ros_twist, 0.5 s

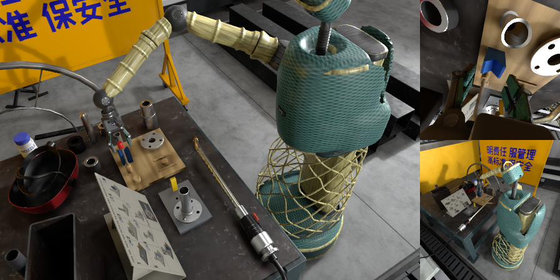R 900 -232 133, -4 33 -94, -99 -13 -1, 67. Base. Camera 852 953 1226, -22 -67 -71, -93 37 -6

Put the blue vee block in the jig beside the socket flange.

twist: {linear: {x: -0.002, y: -0.003, z: -0.080}, angular: {x: -0.01, y: 0.02, z: 0.00}}
gripper: {position: 0.067}
cmd_vel: {linear: {x: 0.000, y: 0.000}, angular: {z: 0.000}}
